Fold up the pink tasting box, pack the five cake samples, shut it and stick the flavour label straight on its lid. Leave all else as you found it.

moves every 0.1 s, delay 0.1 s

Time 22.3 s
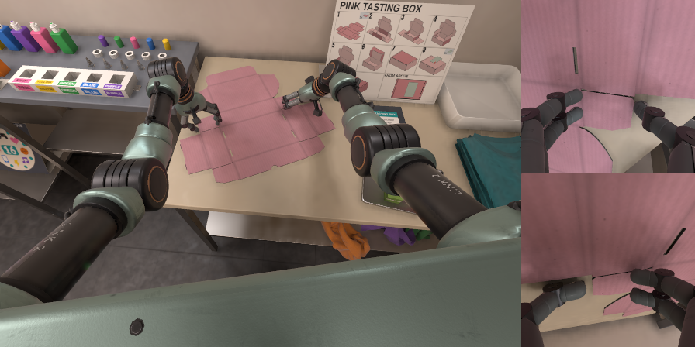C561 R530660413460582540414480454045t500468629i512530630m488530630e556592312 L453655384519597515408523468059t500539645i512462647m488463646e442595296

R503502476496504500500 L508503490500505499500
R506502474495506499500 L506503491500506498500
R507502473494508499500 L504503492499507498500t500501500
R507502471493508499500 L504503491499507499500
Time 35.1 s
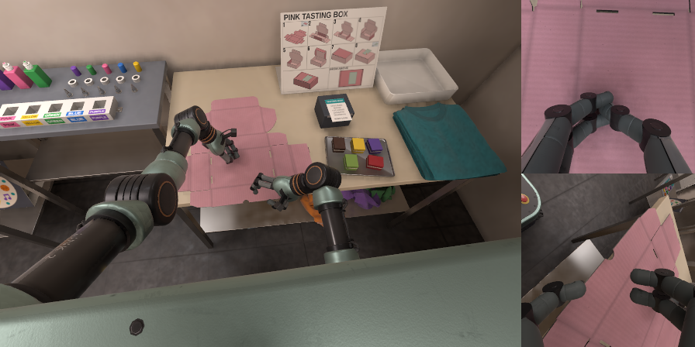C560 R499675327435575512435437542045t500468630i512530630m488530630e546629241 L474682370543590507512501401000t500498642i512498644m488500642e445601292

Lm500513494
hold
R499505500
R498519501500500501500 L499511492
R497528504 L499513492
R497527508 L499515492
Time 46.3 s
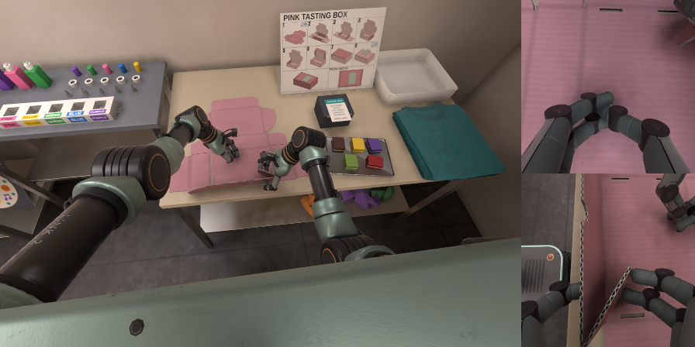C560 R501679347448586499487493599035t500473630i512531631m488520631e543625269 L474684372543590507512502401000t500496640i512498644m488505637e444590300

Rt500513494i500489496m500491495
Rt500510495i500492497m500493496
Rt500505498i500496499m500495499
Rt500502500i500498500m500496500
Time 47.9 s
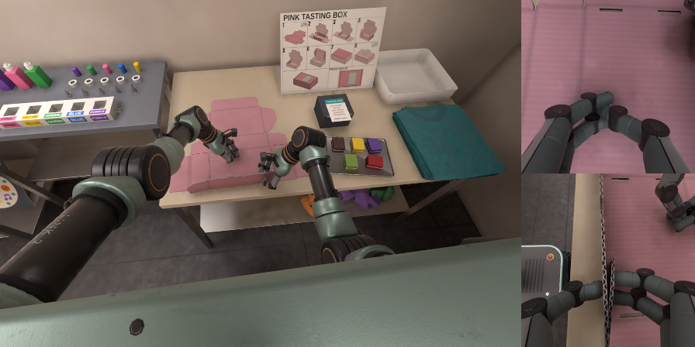C560 R501679347448586499487493599006t500488628i512513628m488508630e543625270 L474684372543590507512502401000t500496640i512498644m488504637e444590300

R514501510501500496500t500497500i500504500m500504499
R520501508501500495500t500498500i500505500m500505500
R524500507501500494500t500495500i500507501m500512501
R526498507501500493500t500494500i500505502m500511502
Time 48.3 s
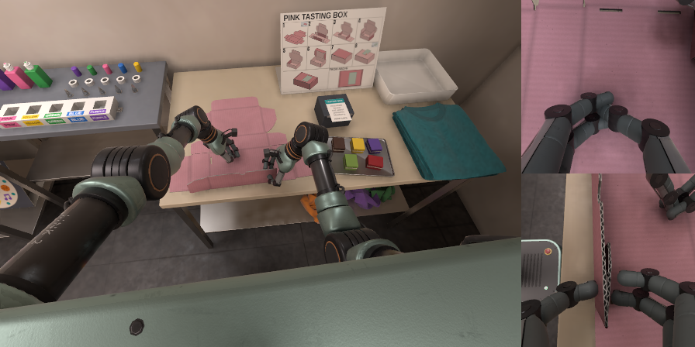C560 R506679351452588500487493599016t500481629i512518628m488511629e546624273 L475684372543590507512502401000t500496640i512498644m488504637e444590300

R528497508502499493500t500494500m500509501
R522492517505491492500t500495501m500505501
R516486528508481491500t500499501
R509481539511472490500
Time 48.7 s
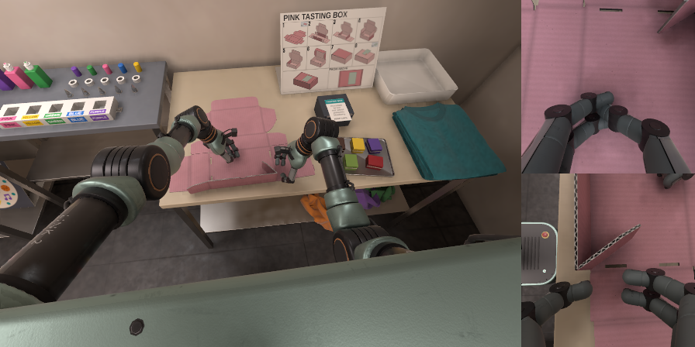C560 R517678355461592502482490598031t500475629i512523630m488522630e549624275 L474684372543590507512502401000t500496640i512498644m488504637e443590300

R505480544513467490500t500502500
R502481545515464490500
R501485542516464490500
R500493536516466491500
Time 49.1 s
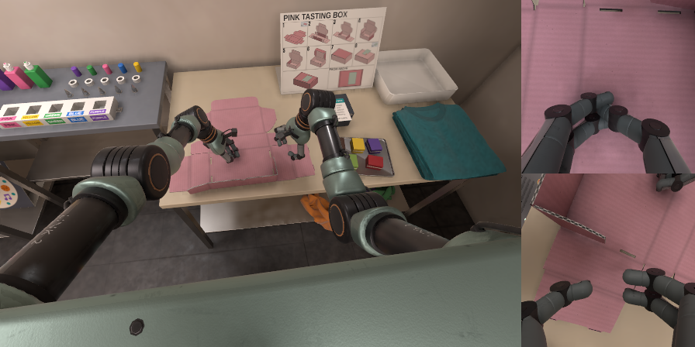C560 R520670372473596505439479577030t500475629i512523630m488523631e547615291 L474684372543590507512502401000t500496640i512498644m488505637e444590300

R500500533517465491500
R499508528518465492500
R498513524519465492500
R498517521519466493500
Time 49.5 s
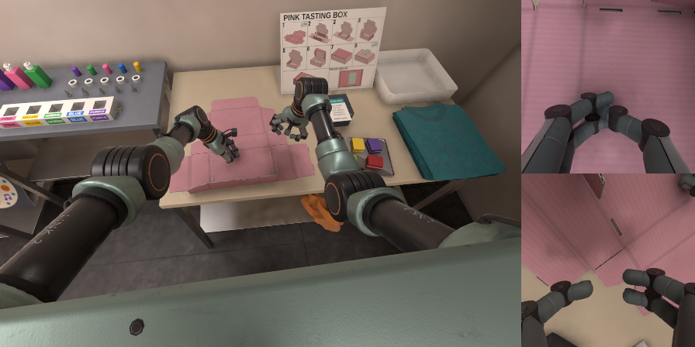C560 R521669386480597516408476531030t500476629i512523630m488523631e545609298 L474684372543590507512502401000t500496640i512498644m488505637e444590300

R498517521519466493500
R499511515513477495500
R499505507
hold
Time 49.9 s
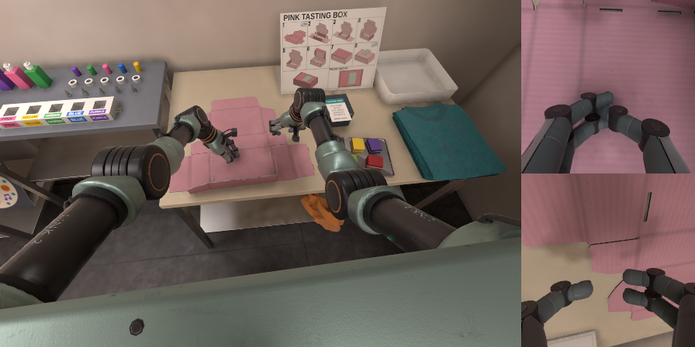C560 R520675394478593530403483483030t500476629i512523630m488523631e545609299 L474684372543590507512502401000t500496640i512498644m488505637e444590300

hold
hold
R499514500500500500500t500498500i500503500m500503500
R498526499t500493500i500508500m500508500
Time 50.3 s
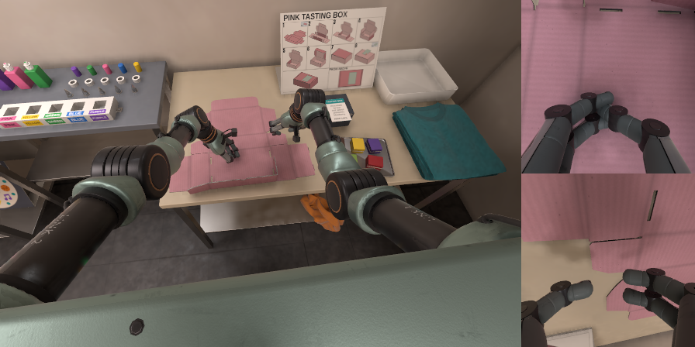C560 R520676394478592531403483482030t500476629i512523630m488523631e545609299 L474684372543590507512502401000t500496640i512498644m488505637e444590300

R498528499
R498520500
R496513500
R494508500
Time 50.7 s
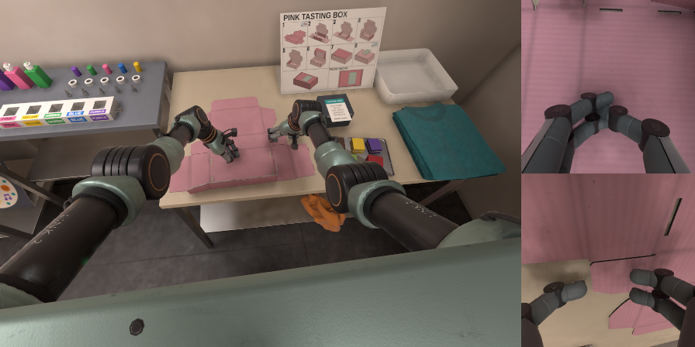C560 R520686394478592531403483482044t500469629i512530630m488530631e545606301 L474684372543590507512502401000t500496640i512498644m488505637e444590300

R491504500
R490503499
Rt500499501
R494502499
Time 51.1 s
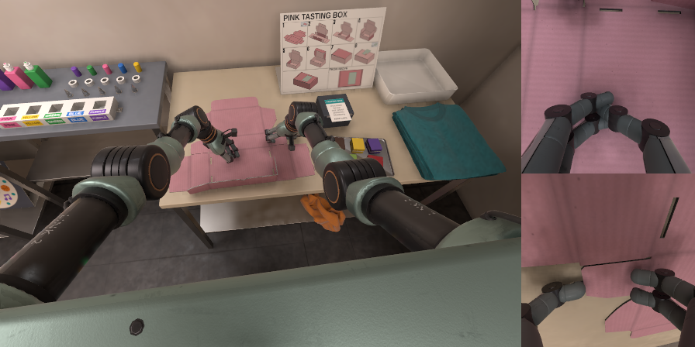C560 R518686394479592532403484482046t500468629i512531630m488531631e544605303 L474684372543590507512502401000t500496640i512498644m488505637e444590300

R495501499t500501501
R496499499
R496494499t500503501
R495489500
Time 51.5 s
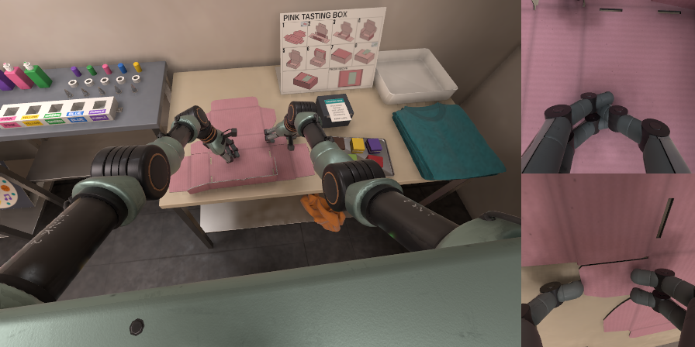C560 R517686394479593531403484482048t500466630i512531630m488531631e543605302 L474684372543590507512502401000t500496640i512498644m488505637e443590300

R493485500t500504500
R491483499t500505499
R488482499t500506498
R485483499t500507498
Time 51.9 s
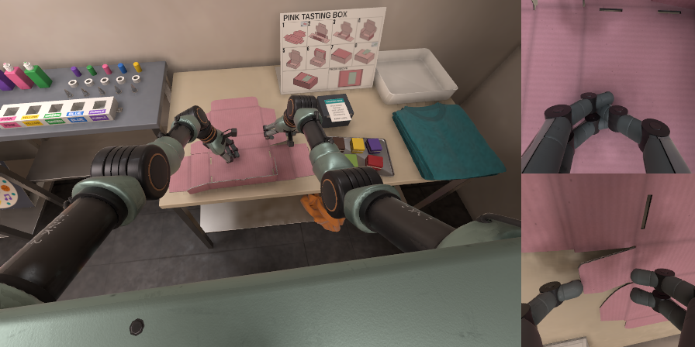C560 R516679393479592532403484482049t500465631i512531630m488531631e543608299 L474684372543590507512502401000t500496640i512498644m488505637e443590300

R481484498
R477486498t500507498
R475491498499499502500t500507498
R473496498499498504500
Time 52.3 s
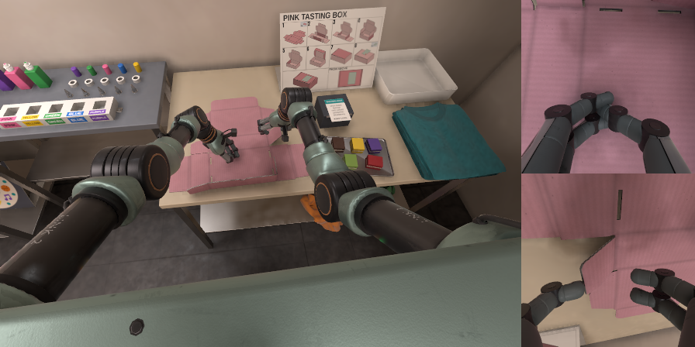C560 R510672393479592532403484482045t500468628i512531630m488531631e539608298 L474684372543590507512502401000t500496640i512498644m488505637e443590301

R472502498499498506500t500504501
R473507497498497508500t500501503
R473509495498496510500t500497505
R474510495498496511500t500493506
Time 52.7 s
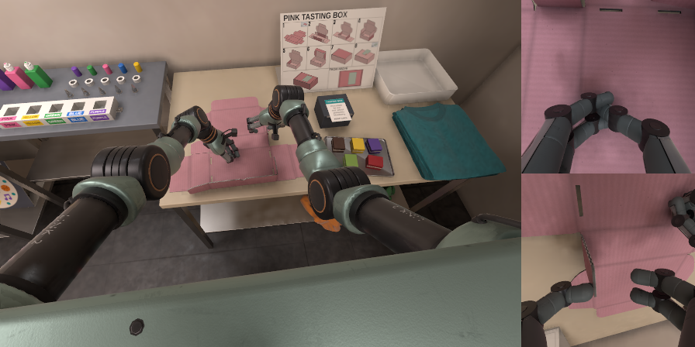C560 R500671392470591530405476479038t500475626i512531630m488531631e536607299 L475684372543590507512502401000t500496640i512498644m488505637e444590301

R475506497499496511500t500495503
R477509497498497509500t500495502
R480512498499498506500
R484512498500499504500
